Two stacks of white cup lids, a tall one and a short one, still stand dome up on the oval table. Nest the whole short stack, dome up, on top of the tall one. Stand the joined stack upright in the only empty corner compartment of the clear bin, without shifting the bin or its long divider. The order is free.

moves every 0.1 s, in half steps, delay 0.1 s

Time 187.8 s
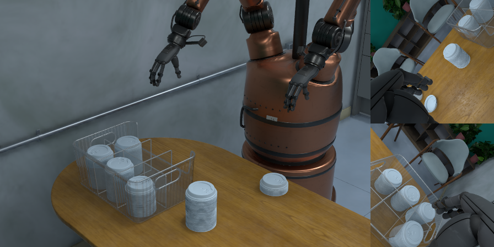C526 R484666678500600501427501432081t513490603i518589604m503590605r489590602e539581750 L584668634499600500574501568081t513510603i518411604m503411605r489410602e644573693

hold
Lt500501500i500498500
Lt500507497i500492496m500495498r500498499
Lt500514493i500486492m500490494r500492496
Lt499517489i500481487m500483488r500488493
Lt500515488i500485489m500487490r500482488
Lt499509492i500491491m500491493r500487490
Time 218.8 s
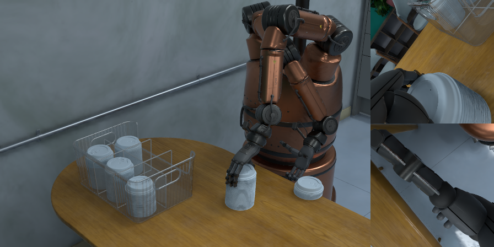C526 R587749669427508432502600510055t603502527i520568588m504571594r489566589e585656712 L541728625500600500575500567081t512516600i517406601m503410605r490413602e574615674

L517502517
L520502521e490496515
L523502523
L524502524t501499500m500501500
L526502526
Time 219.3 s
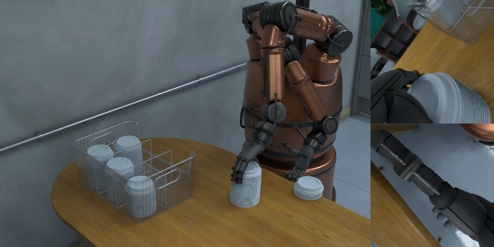C526 R587749669427508432502600510055t603502527i520568588m504571594r489566589e585656711 L546728629500600500575500567081t512516600i517406601m503410605r490413602e573614677

L524502524
L524502524
L526502526
L526502526
L524502524
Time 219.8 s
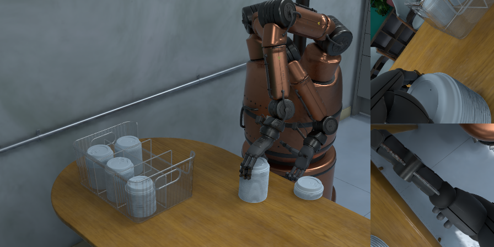C526 R587749669427508432502600510055t603502527i520568588m504571594r489566589e585656711 L554728636500600500575500567081t513516600i517406601m503410605r490413602e572612679

L524502524
L524502524
L526502526e491502509
L526502526e493500507
L523504526e496502502
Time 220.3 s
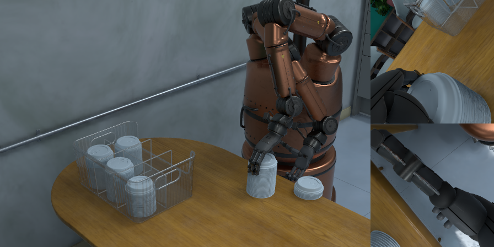C526 R587749669427508432502600510055t603502527i520568588m504571594r489566589e585656711 L560728642500600500575501567081t513516600i517406601m503410605r490413602e571611681

L524504524t499500500i501503501
L526502526
L526502526
L524502524
L524504524
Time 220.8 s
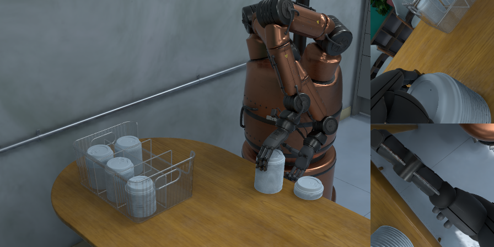C526 R587749669427508432502600510055t603502527i520568588m504571594r489566589e585656711 L568728649500600500575501567081t512516600i518407602m503410605r490413602e571611681

L526504526
L526502526
L524502524e494508501
L523504523
L518504520
